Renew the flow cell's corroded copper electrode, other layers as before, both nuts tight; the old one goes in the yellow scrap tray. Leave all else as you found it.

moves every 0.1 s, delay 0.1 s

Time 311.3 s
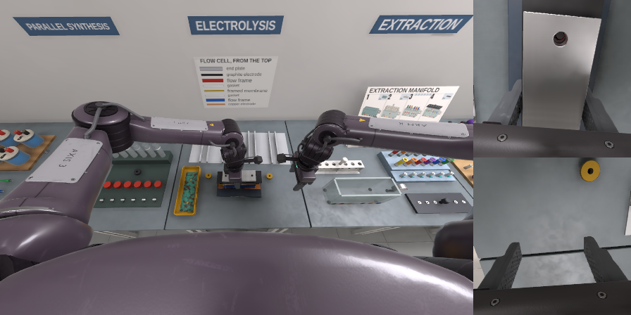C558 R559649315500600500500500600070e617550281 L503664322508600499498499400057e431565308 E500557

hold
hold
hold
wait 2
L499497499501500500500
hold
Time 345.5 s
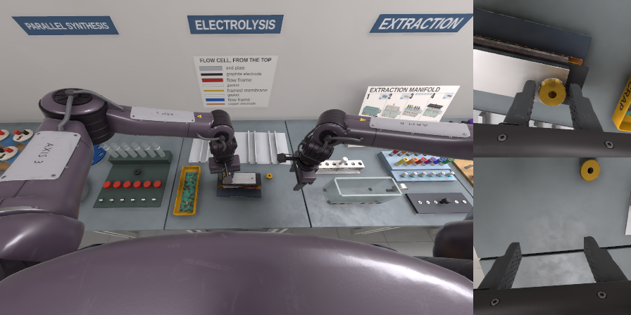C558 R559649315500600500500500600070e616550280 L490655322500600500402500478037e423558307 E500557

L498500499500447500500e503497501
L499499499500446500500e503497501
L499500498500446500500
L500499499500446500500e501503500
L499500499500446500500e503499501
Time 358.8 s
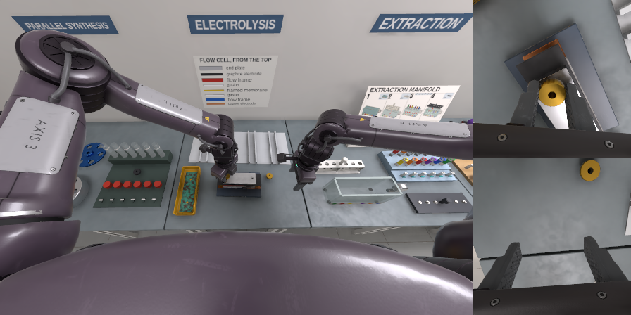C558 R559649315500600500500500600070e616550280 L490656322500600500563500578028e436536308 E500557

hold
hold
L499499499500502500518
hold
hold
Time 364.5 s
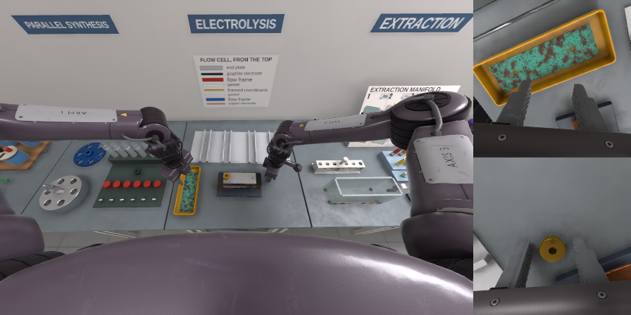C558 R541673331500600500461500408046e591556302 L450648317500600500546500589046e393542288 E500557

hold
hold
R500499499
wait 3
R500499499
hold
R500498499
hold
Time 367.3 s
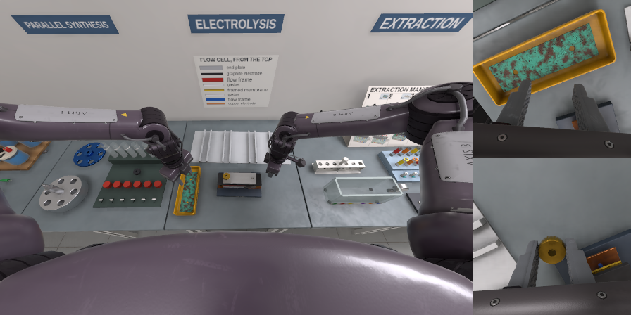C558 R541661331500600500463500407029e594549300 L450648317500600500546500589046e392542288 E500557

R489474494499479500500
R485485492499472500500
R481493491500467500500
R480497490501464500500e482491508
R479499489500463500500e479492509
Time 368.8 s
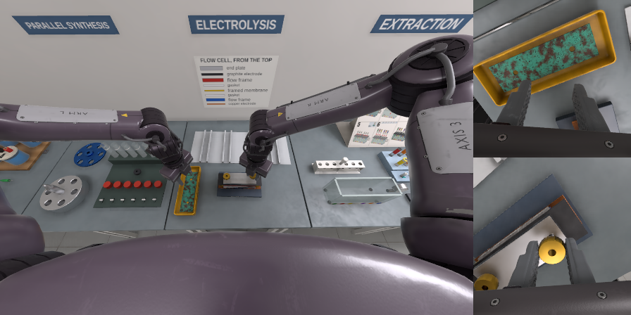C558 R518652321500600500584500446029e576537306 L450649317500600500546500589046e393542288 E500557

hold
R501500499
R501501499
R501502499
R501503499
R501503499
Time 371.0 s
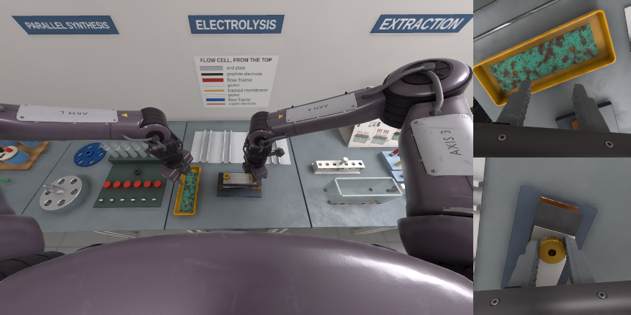C558 R518655321500600500525500403029e580546306 L450649317500600500546500589046e393542288 E500557

R501499499500554500500
R501499499500554500500e504511499
R501499499500554500500
R501499498500554500500
R501499498500554500500
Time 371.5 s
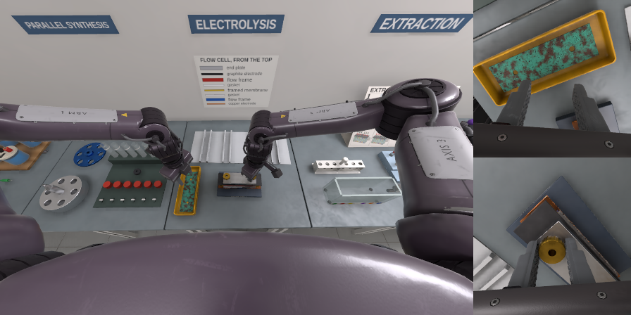C558 R518654321500600500429500429029e583553305 L450648317500600500546500589046e393542288 E500557

R501499498500554500500
R501499498500554500500
R501499498500554500500e499503500
R501499499500554500500e498497501
R501499499500554500500e497500501
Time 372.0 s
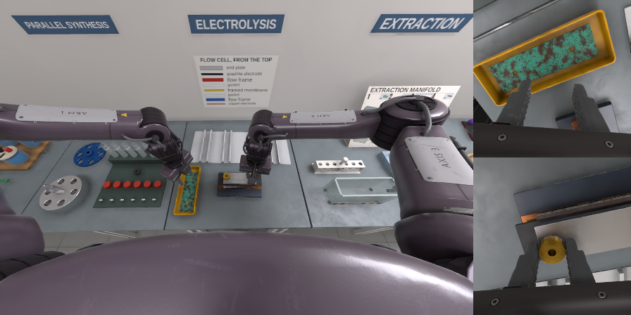C558 R518655321500600500403500525029e585559304 L450648317500600500546500589046e393542288 E500557

R501499499500554500500e498499501
R501499499500554500500
R501499498500554500500e498498501
R501499498500555500500
R501499498500554500500e498498501
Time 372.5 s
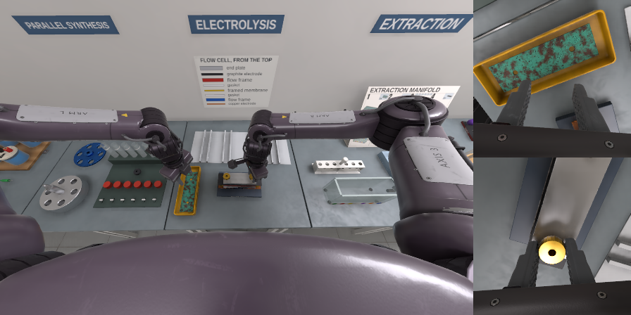C558 R518655321500600500472500596029e585559304 L450649317500600500546500589046e393542288 E500557

R501499499500554500500e498498501
R501499499500554500500e499503500
R501499499500554500500e500500500
R501499499500554500500e500501500
R501499499500550500500
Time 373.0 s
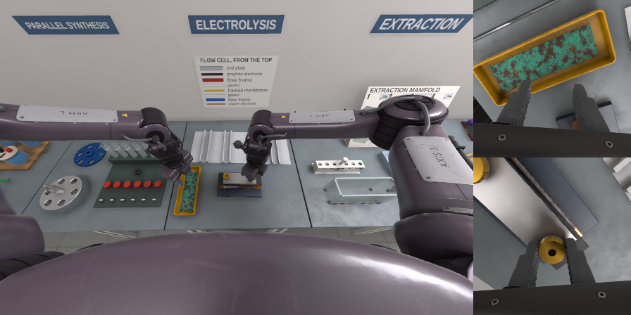C558 R518655321500600500569500573029e585559304 L450649317500600500546500589046e393542288 E500557

R501499499500531500500
R501499499500511500500
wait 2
R501500499500500500510
R501500499500500500508
hold
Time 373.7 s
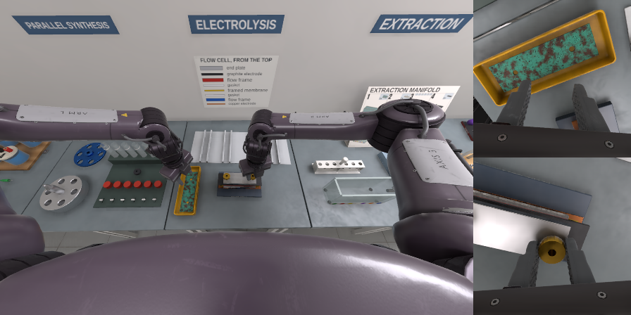C558 R518655321500600500595500532029e585561304 L450649318500600500546500589046e393542288 E500557

hold
hold
R501499498
R501499498500496500500
R500499499500477500500e497493502
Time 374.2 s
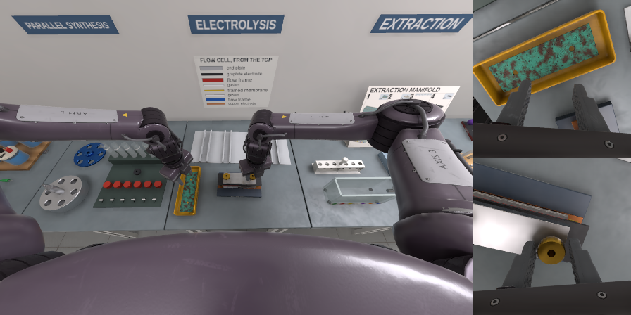C558 R519655321500600499595500532037e585561304 L450649317500600500546500589046e393542288 E500557

R500499499500457500500
R501499499500448500500
R501500499500446500500e495488503
R500499499500446501500
R501499499500446501500e494486503
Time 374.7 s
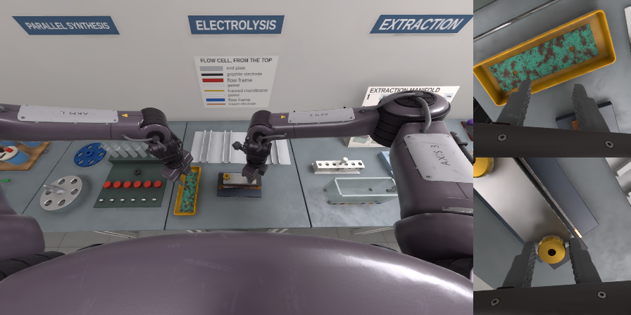C558 R518655321501600500547500588037e583556305 L450649317500600500546500589046e393542288 E500557

R501499499500446500500
R501499499501446500500
R500499499500446500500
R501500498500446500500e492485502
R501499499500446501500
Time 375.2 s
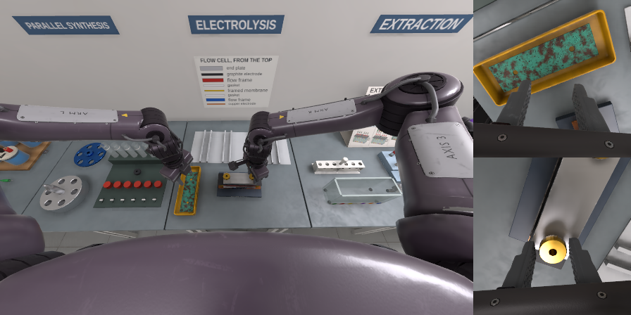C558 R518655321501600500448500585037e581549306 L450649317500600500546500589046e393542288 E500557

R501499499500446500500
R501499499500446500500
R500499499500446500500e489484501
R500499499500447501500
R500499499500446501500
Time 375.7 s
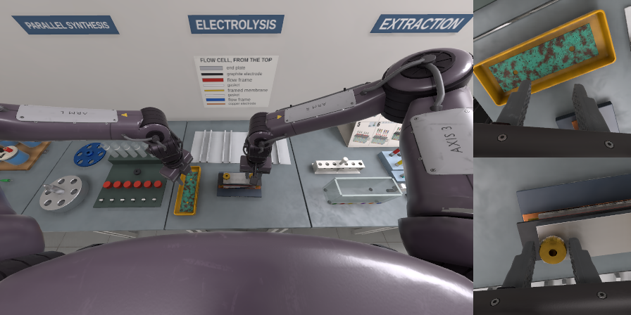C558 R518655321500600500400500498037e576540307 L450649317500600500546500589046e393542288 E500557

R501500499500446500500e496494500
R501500499501446500500e498502501
R501499499500446500500e499501501
R501499499500446500500e501500500
R501500499500446500500e500501500
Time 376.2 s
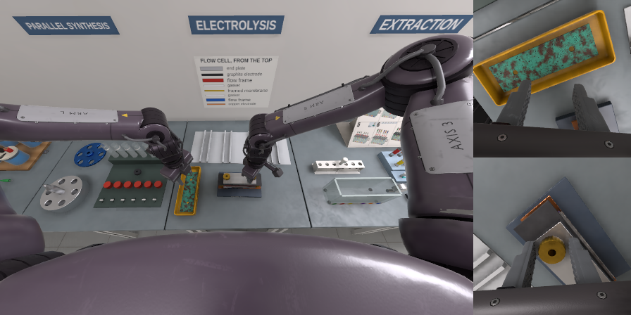C558 R518655321500600500451500413037e574537307 L450649318500600500546500589046e393542288 E500557

R501499499500446500500e501500500
R501499499500446500500e501501500
R501500499500446500500e499499500
R501500499500446500500
R500499499500450500500
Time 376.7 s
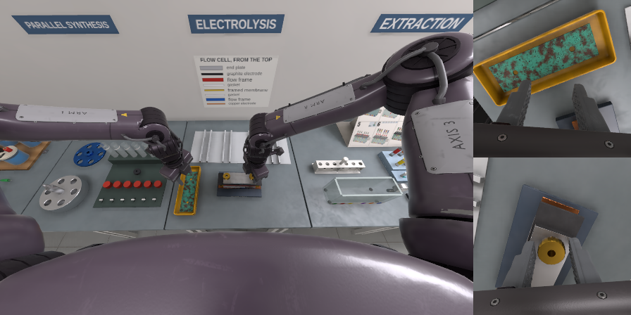C558 R519654321500600500559500419037e573535306 L450648317500600500546500589046e393542288 E500557

R500499498500469500500
hold
R501500499500499500500
hold
R501499499500500500463
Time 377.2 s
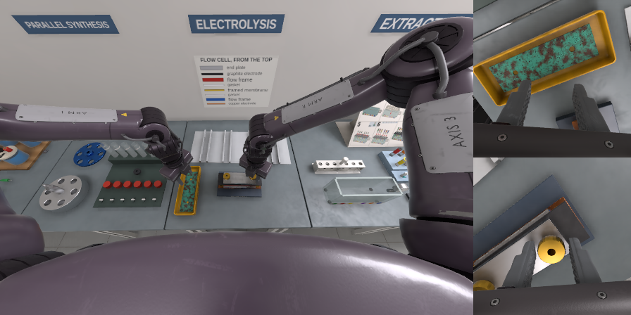C558 R518654321500600500585500447037e571533306 L450648318500600500546500589046e393542288 E500557

R501499499
hold
hold
hold
hold
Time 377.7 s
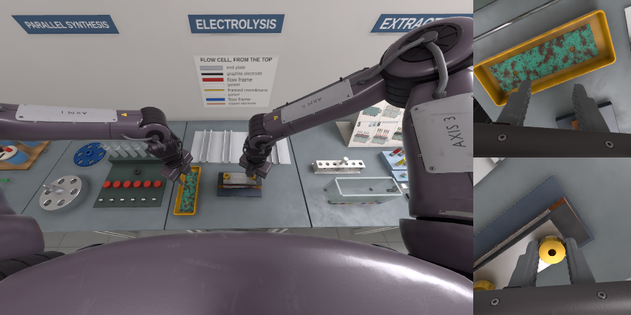C558 R518654321500600500585500447029e571533306 L450648317500600500546500589046e393542288 E500557

R501500499500504500500
R501500499500523500500
R502500499500544500500
R502500499500552500500
R502500499500554500500
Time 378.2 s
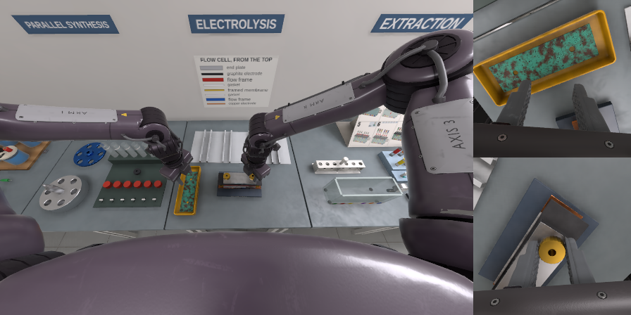C558 R518654321500600500553500415029e574536306 L450648317500600500546500589046e393542288 E500557

R502500499500554500500
R502500499500554500500
R502500499500554500500e506513500
R502500499500554500500
R502500499500554500500
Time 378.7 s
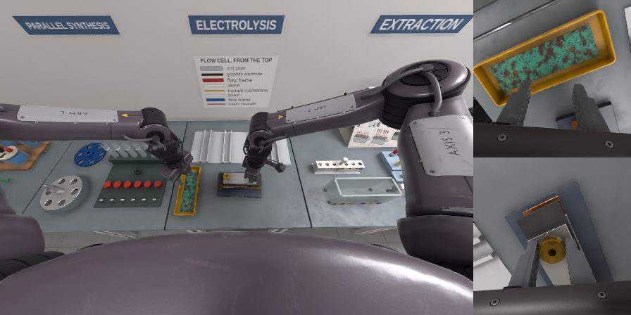C558 R519656321500600500454500411029e579546306 L450649318500600500546500589046e393542288 E500557

R502500499500554500500
R502500499500554500500
R502500499500554500500
R502500499500554500500e502512499
R502500499500554500500
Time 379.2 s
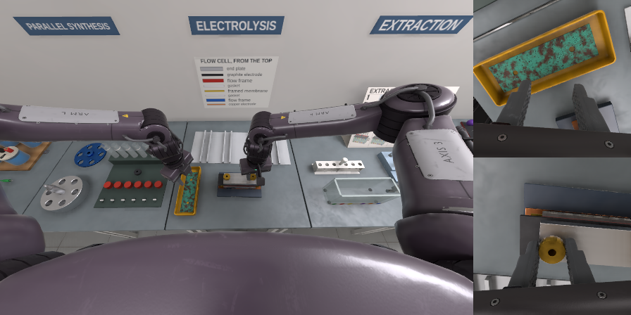C558 R519656321500600500400500494029e584554305 L450649317500600500546500589046e393542288 E500557

R502500499500554500500
R501500499500555500500
R501500499500554500500e500509499
R501500499500554500500e497500501
R501500499500554500500
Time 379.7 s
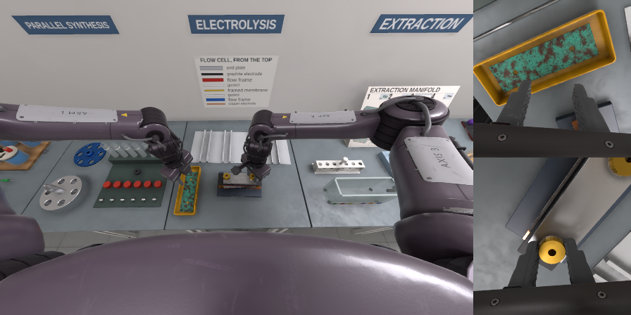C558 R518655321500600500444500583029e585560304 L450649318500600500546500589046e393542288 E500557

R501500499500554500500e498498501
R502500499500554500500e498498501
R501500499500554500500e498498501
R501500499500554500500e498499501
R501500499500554500500e497501501
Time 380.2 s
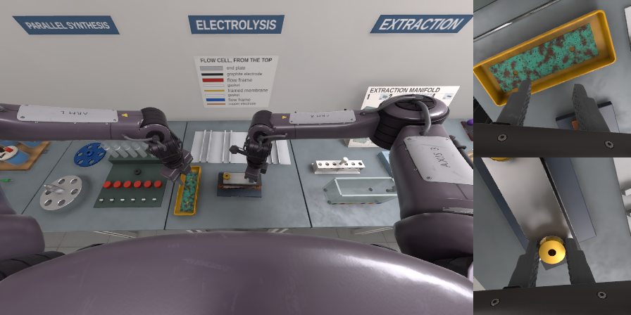C558 R519655321500600500544500590029e585559304 L450649318500600500546500589046e393542288 E500557

R501500499500554500500e498498501
R502500499500550500500
R502500499500531500500
R502500499500511500500
hold
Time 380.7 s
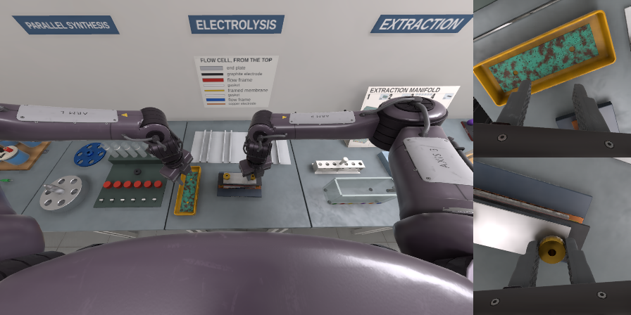C558 R519655321500600500595500532029e585560304 L450649318500600500546500589046e393542288 E500557

hold
R501499499500500500500
hold
hold
hold
R501499499500500500500
hold
hold
hold
R501499499500500500510
R501499499500500500508
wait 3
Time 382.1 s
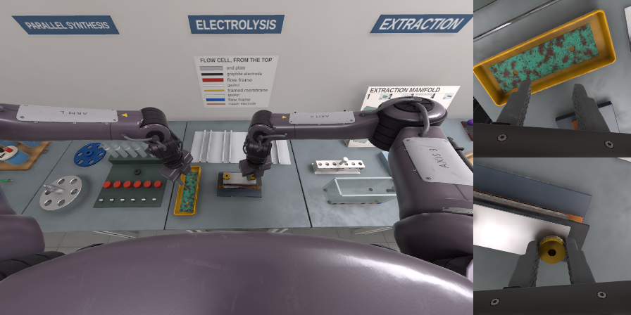C558 R518655321500600500595500531039e585560304 L450649317500600500546500589046e393542288 E500557

hold
hold
R501500499500485500500
R501500499500462500500
R501500499500449500500
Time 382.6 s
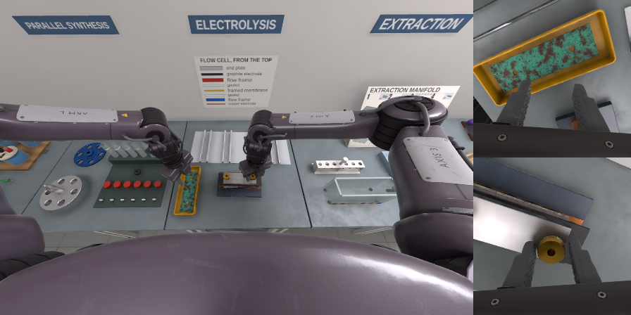C558 R519655321500600500588500547037e585560304 L450649317500600500546500589046e393542288 E500557

R501500498500447500500e495486503
R500499499500446500500
R500499499500446500500
R501499499500446500500
R501499499500446500500e494485503
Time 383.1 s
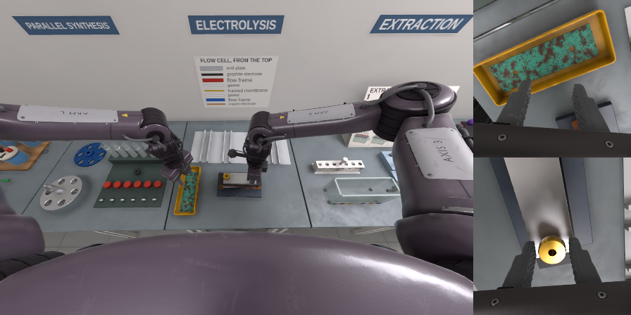C558 R519655321500600500505500600037e583553305 L450649317500600500546500589046e393542288 E500557

R501500499500446500500
R501500499500446500500
R501500499500446500500e493486501
R500499499500446500500
R500498499500446500500
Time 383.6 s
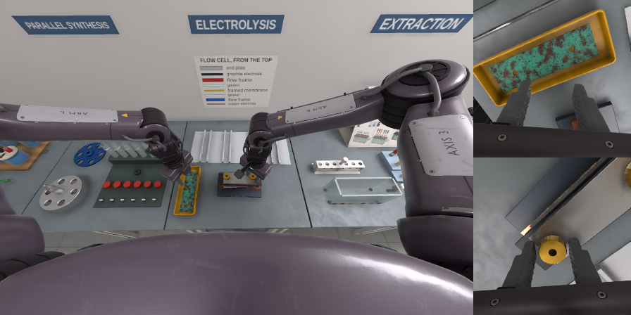C558 R519655321500600500416500555037e579544306 L450648317500600500546500589046e393541288 E500557

R501498499500446501500e490484501
R501500498500446501500
R501500499500446500500e491491501
R501500499500446500500e496495500
R500499499500447500500e501500500
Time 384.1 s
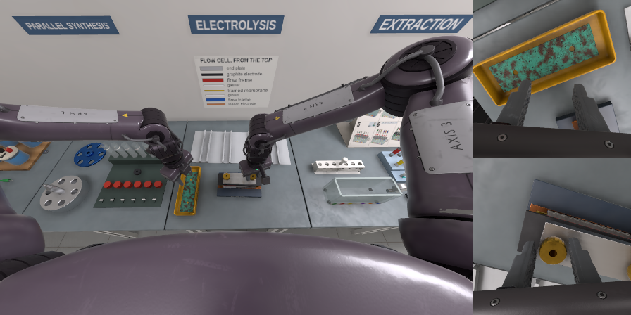C558 R518655321500600500410500456037e574538307 L450649318500600500546500589046e393542288 E500557

R501499499500447500500e501500500
R501499499500446500500e501500500
R501499499500446500500e502501500
R501500499500446500500e499502501
R501500499500446500500e499503501
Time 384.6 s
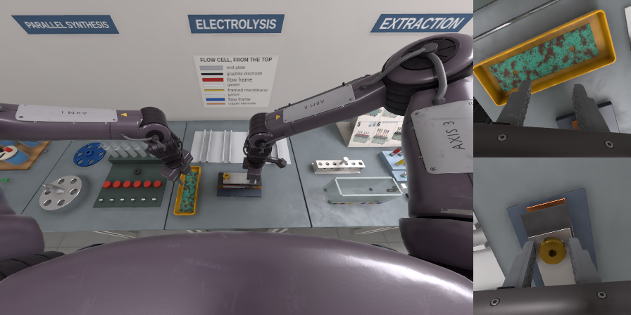C558 R519655321500600500492500400037e574537307 L450648317500600500546500589046e393542288 E500557

R501500499500446501500e499500500
R501500498500446501500e500500500
R501499499500446500500
R501499499500461500500
R500499499500483500500
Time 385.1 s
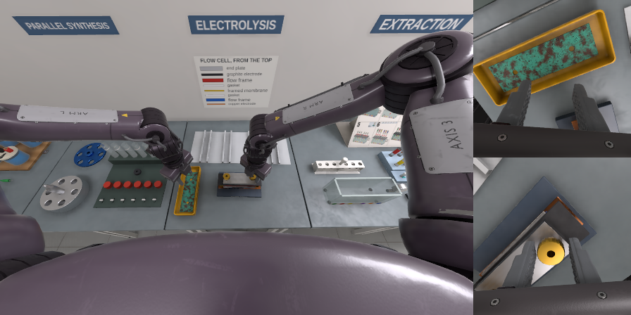C558 R519655321500600500580500440037e573537307 L450649317500600500546500589046e393542288 E500557

R501499498500496500500
R501499499
R501500499500500500463
hold
hold
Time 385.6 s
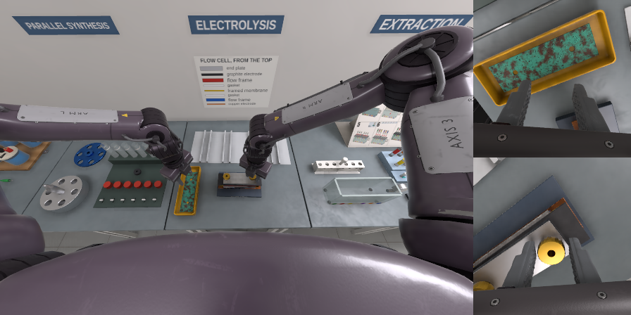C558 R519655321500600499585500447037e572535307 L450649317500600500546500589046e393542288 E500557

hold
hold
hold
hold
R501499498500515500500
R501499498500537500500
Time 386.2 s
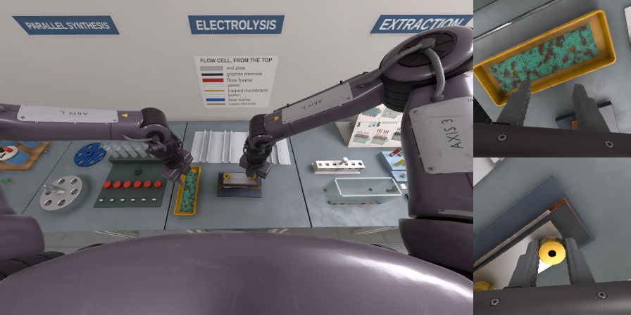C558 R519655321500600500583500444028e572535306 L450649317500600500546500589046e393542288 E500557

R501499498500550500500
R501499498500553500500
R501499499500554500500
R501499499500554500500
R501499499500554500500
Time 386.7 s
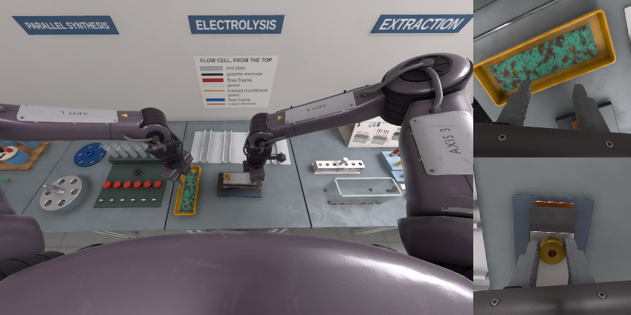C558 R518655321500600500502500400028e578543306 L450649317500600500546500589046e393542288 E500557

R501499499500555500500
R501499499500554500500
R501499499500554500500e505512499
R501499499500554500500
R501499499500554500500
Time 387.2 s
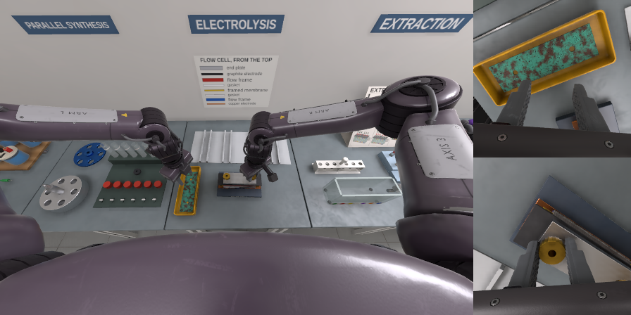C558 R518655321500600500415500447028e582551306 L450648317500600500546500589046e393541288 E500557

R501499499500554500500
R501499499500554500500
R501499499500554500500e503510498
R502499499500554500500
R502499499500554500500e499502500
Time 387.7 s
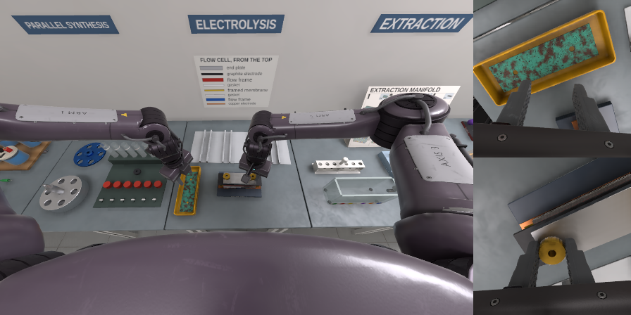C558 R518655321500600500411500546028e585559304 L450649317500600500546500589046e393542288 E500557

R502499499500555500500e498498501
R502499499500554500500e498498501
R502499499500554500500e498499501
R502499499500554500500
R502499499500554500500e500500500
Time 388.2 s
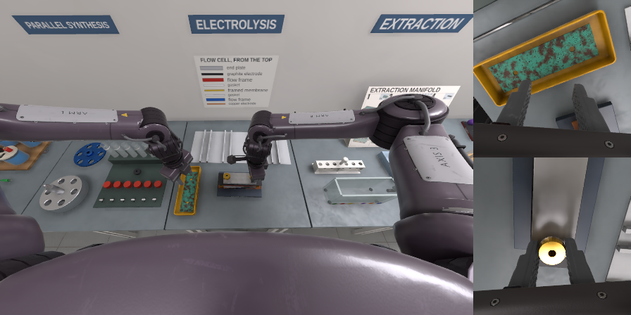C558 R518655321500600500495500600028e585559304 L450648317500600500546500589046e393542288 E500557

R502499499500554500500
R502499499500554500500e498497501
R502499498500554500500e498498501
R502499498500554500500
R502499498500540500500
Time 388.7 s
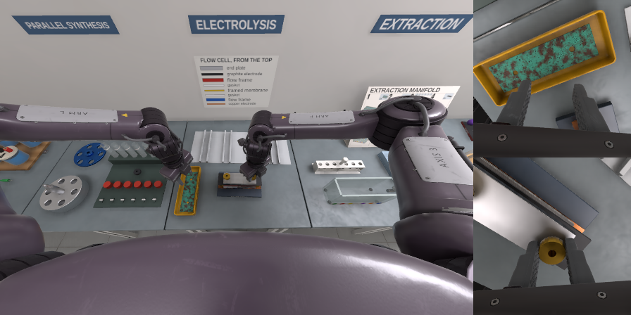C558 R519655321500600500589500546028e585561304 L450649317500600500546500589046e393542288 E500557

R502499498500517500500
hold
hold
R502499498500500500510
R502499498500500500509
R502499498500499500500
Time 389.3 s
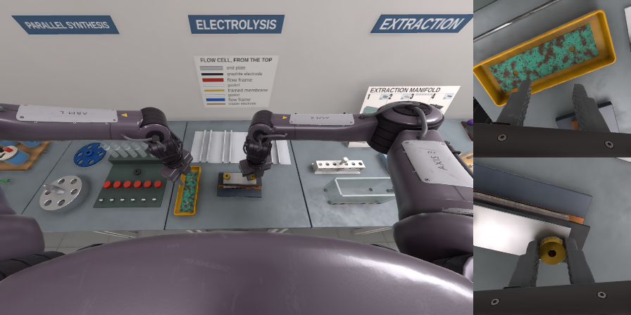C558 R519655321500600500595500531028e586562303 L450649317500600500546500589046e393542288 E500557

hold
hold
hold
R500500499500494500500e497495502
R500500499500474500500
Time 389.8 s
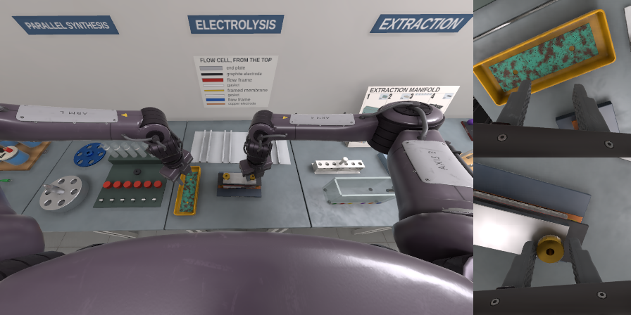C558 R519655321500600500595500532037e585562304 L450649318500600500546500589046e393542288 E500557

R500499499500455500500
R500499499500448500500
R500499499500447500500e495488503
R500499499500446500500
R501499499500446500500e494486503
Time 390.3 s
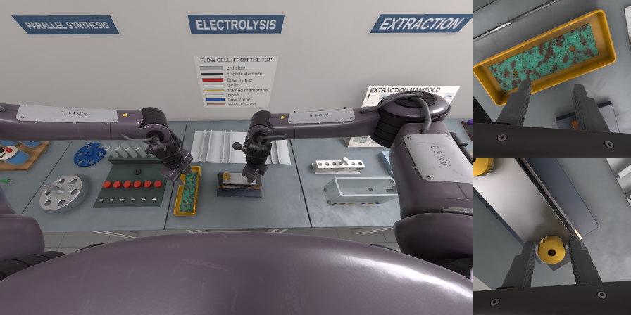C558 R518655321500600500545500589037e584557305 L450649317500600500546500589046e393542288 E500557

R501499499500446500500
R501499499500446500500
R501499499500446501500e492484502
R501500498500446500500
R500499499500446500500
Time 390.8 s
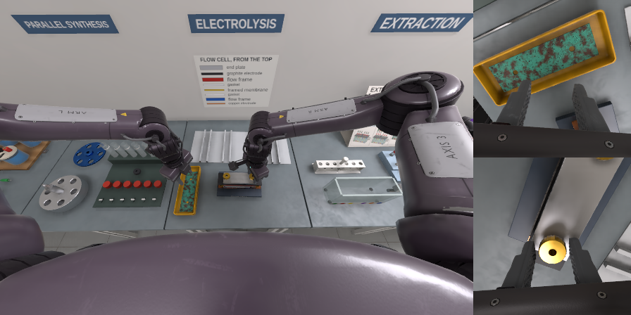C558 R519655321500600500446500584037e581549306 L450648317500600500546500589046e393542288 E500557

R501500499500446500500
R501499499500446501500
R501499499500446501500e489485501
R501499499501446500500
R500499499500446500500
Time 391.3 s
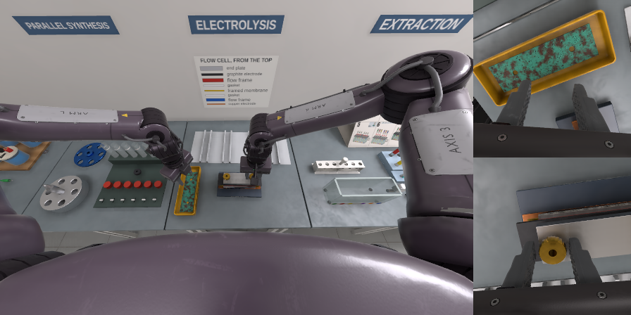C558 R519656321500600500401500486037e575539307 L450649318500600500546500589046e393542288 E500557

R500500499500446500500e495496500
R501499499500447501500e500504500
R502499498500446500500e500501500
R501499499500446500500e501500500
R501500499500446500500e500501500
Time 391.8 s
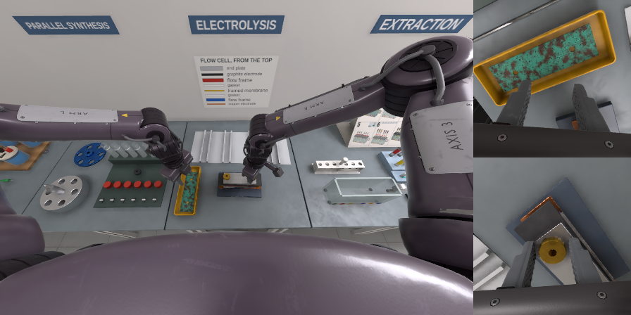C558 R519655321500600500453500412037e574538307 L450649317500600500546500589046e393542288 E500557

R501500499500446500500e500500500
R500499499500446500500e499503501
R500499499500446500500
R501500499500446500500
R501500499500451500500
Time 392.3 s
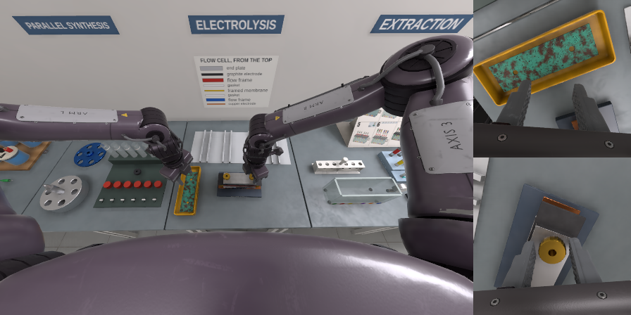C558 R518656321500600500551500414037e573537307 L450649318500600500546500589046e393542288 E500557

R501499499500471500500
R501499499500491500500
hold
hold
R501499498500500500463
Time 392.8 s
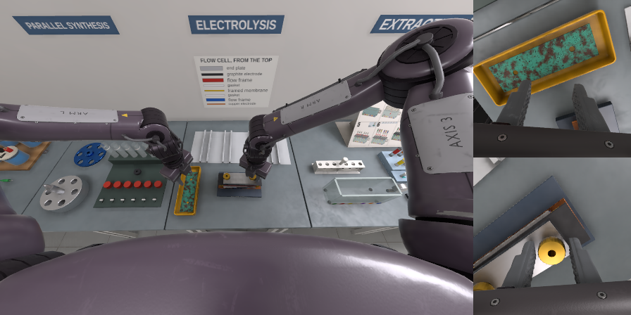C558 R519656321500600500585500447037e570533306 L450649317500600500546500589046e393542288 E500557

hold
hold
hold
hold
hold
R502500499500505500500
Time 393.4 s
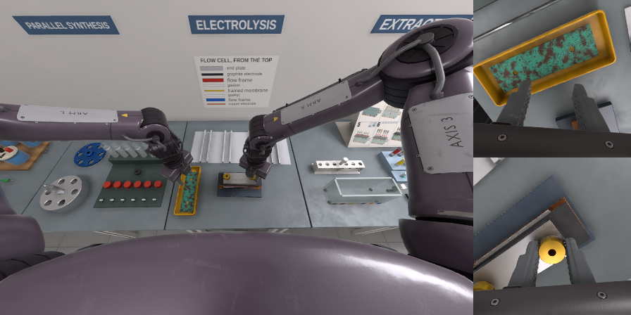C558 R519655321500600500585500447029e571533306 L450649317500600500546500589046e393542288 E500557

R502500499500525500500
R502500499500545500500
R502500498500553500500
R502500498500554500500
R502500498500555500500
